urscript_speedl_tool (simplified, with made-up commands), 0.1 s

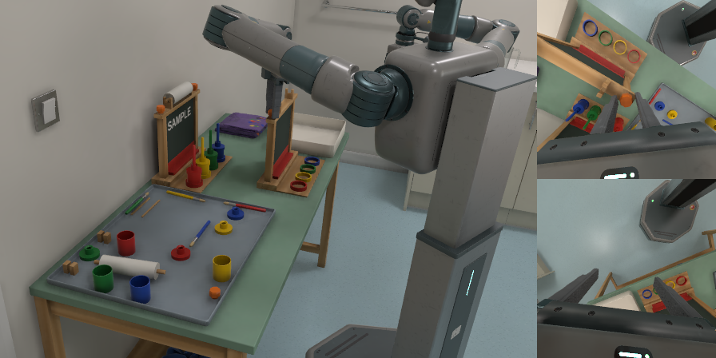R 499 562 1862, 0 100 1, -76 0 -65, 128. L 48 620 1711, -2 100 0, 39 0 -92, 41. Base. Camera 1671, 3 46 89, 100 -6 0

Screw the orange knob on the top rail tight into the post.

right: speedl(in_tool([0.000, 0.000, 0.000, 0.00, 0.00, 0.00]), a=5)
right: rq_move(0)
left: speedl(in_tool([0.000, 0.000, 0.000, 0.00, 0.00, 0.00]), a=5)
left: rq_move(248)
set_base([0.000, 0.000, 0.00])
